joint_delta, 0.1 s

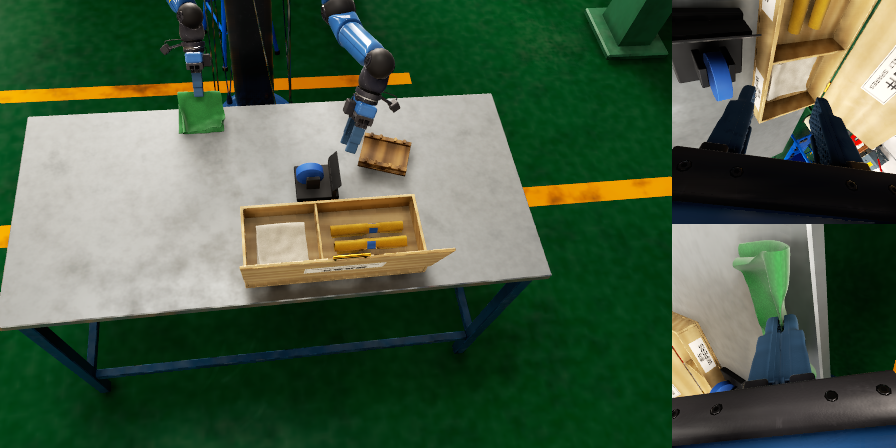R joints -23 -44 121 -25 -42 -51, 290 -193 924, 64 -3 -76, -76 3 -64, 4. L joints 8 20 93 27 -84 -101, 653 200 1080, 51 -38 -78, 84 0 55, 53. Torso joints 825. Base. Camera 1534 -88 2312, -46 15 -88, 18 98 8

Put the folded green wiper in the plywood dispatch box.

R563522554603417364496 B500500500
